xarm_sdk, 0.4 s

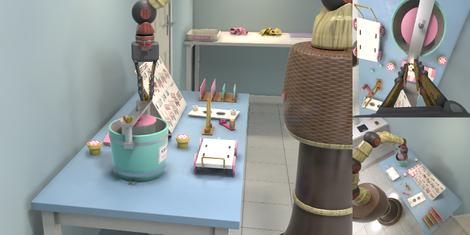R 717 168 242, 0 0 -100, 99 14 0, 17. Base. Camera 542 1639 662, 4 -94 -33, -100 -5 0
arm.set_servo_cartesian([716.5, 168.3, 242.4, 179.9, 0.0, 98.1])
arm.set_gripper_position(108)
base.move(0.0, 0.0, 0.0)

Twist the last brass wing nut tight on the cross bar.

arm.set_servo_cartesian([715.0, 167.0, 242.4, 179.9, 0.0, 95.9])
arm.set_gripper_position(245)
base.move(-0.1, -0.1, 0.0)
